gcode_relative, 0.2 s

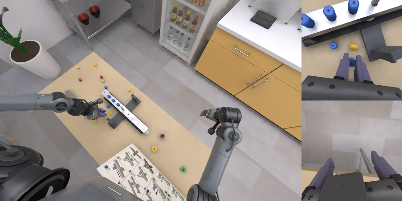R 520 -214 964, 21 0 -98, 0 -100 0, 94. L 272 394 899, 24 -23 -94, -70 -72 0, 18. Base. Head 26 69. Camera 210 25 1686, 33 16 -93, 44 -90 0

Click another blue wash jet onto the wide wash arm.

T2 G91 G1 X12.8 Y-30.4 Z35.6 A0.1 B-0.1 C2.5 S0.0
